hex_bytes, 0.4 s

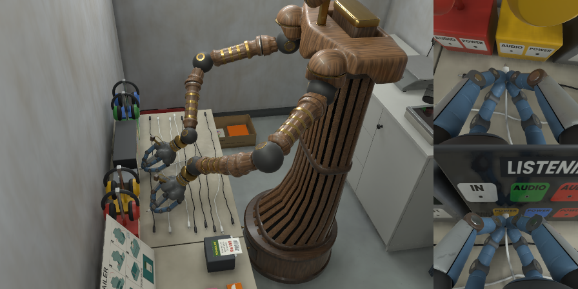R -349 1327 1448, -80 59 -12, 31 57 76, 8, tips 0 -12 178, 10 1 178, 1 15 179, -14 -1 179. L -266 1324 1173, -67 72 -19, -68 -49 54, 6, tips 0 13 179, 13 0 179, 1 -13 180, -13 1 180. Base. Camera 1381, 0 63 77, 100 -1 0

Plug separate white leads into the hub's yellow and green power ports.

7D58207D37F97F67F4D5F80078A80E8967FC8187F48A081A75F801812800801808800800800FFF8008008008008008007F380D80080E7F47FF80B801800
